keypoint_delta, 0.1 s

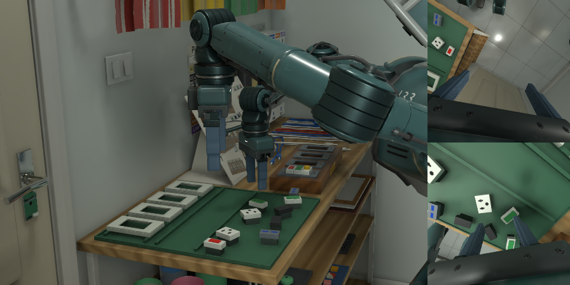R 94 477 1410, 1 100 -1, -35 1 94, 56. L -2 273 963, 0 100 0, -9 0 -100, 110. Base. Camera 1396, -1 26 97, 100 3 0

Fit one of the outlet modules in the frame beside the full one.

R474501445509499505487499495 L500500500 B500500500
